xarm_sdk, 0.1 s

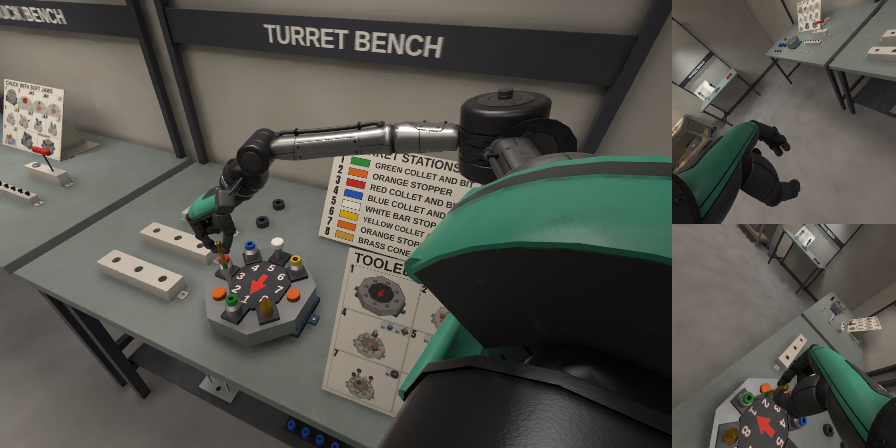R 513 -287 264, -1 0 -100, 86 51 -1, 0, tips 15 36 124, 16 56 125, 6 45 63, -10 43 56, -22 42 51. L 455 406 448, -1 0 -100, -100 -1 1, 43, tips 15 -17 125, 24 -76 125, 6 -76 125, -10 -41 66, -22 -39 59. Base. Head -51 38. Camera 57 -67 680, 49 -61 -62, -78 -63 0
right.set_servo_cartesian([513.2, -287.1, 263.6, -179.6, -0.1, 120.5])
right.set_gripper_position(0)
right.move_thumb(15.1, 36.3, 124.3)
right.move_index(16.0, 55.8, 125.5)
right.move_middle(6.3, 45.2, 63.1)
right.move_ring(-9.9, 43.0, 55.8)
right.move_little(-22.0, 41.6, 50.7)
left.set_servo_cartesian([455.3, 406.3, 447.7, 179.5, 0.3, -89.4])
left.set_gripper_position(384)
left.move_thumb(15.3, -17.4, 124.5)
left.move_index(23.7, -75.8, 125.4)
left.move_middle(6.4, -75.7, 125.4)
left.move_ring(-10.1, -40.6, 66.3)
left.move_little(-21.5, -38.5, 59.5)
base.move(0.0, 0.0, 0.0)
head.move(-51.2, 38.1)

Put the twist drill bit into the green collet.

right.set_servo_cartesian([517.6, -282.5, 242.3, -179.8, 0.2, 120.0])
right.move_thumb(16.0, 49.4, 120.2)
right.move_index(18.1, 43.5, 120.7)
right.move_middle(6.3, 45.1, 62.9)
right.move_ring(-10.0, 43.3, 55.7)
right.move_little(-21.6, 41.6, 50.6)
left.set_servo_cartesian([454.8, 406.1, 447.8, 179.5, 0.2, -89.4])
left.move_middle(6.3, -76.1, 125.2)
left.move_ring(-10.2, -40.7, 66.1)
left.move_little(-21.0, -38.6, 59.2)
base.move(-0.1, 0.0, 0.0)
